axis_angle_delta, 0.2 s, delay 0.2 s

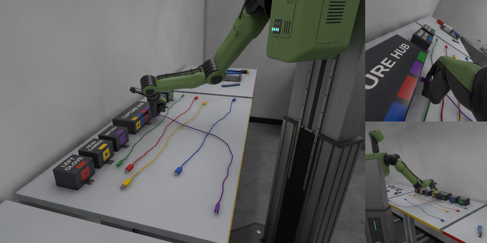R 371 -515 22, 4 -4 -100, -68 -73 0, 0, tips 17 38 105, 18 57 108, 6 45 63, -10 43 55. Base. Camera 668 607 517, -33 -85 -41, -93 36 -1

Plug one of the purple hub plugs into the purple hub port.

position: 0.7 -0.5 0.1; rotation: 0.63 -0.77 -0.06 0.4; thumb: 0.4 2.4 -1.6; index: 0.6 -2.4 -1.8; middle: 0.0 0.0 0.0; ring: 0.0 0.0 0.0
base: 0.0 0.0 0.0
